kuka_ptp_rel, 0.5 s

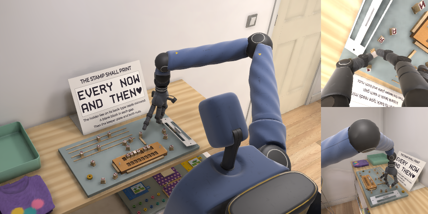R joints 120 36 -124 104 -70 19 35, 772 -237 87, 0 0 -100, -48 88 0, 62, tips 0 -15 177, 15 13 179, -15 126 155. Torso joints 550. Base. Camera -499 650 1310, 66 -46 -60, -54 -84 6

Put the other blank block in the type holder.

PTP_REL {A1 -1.05, A2 -0.43, A3 6.03, A4 7.43, A5 -1.60, A6 -0.35, A7 29.61}
GRIP(47.0)
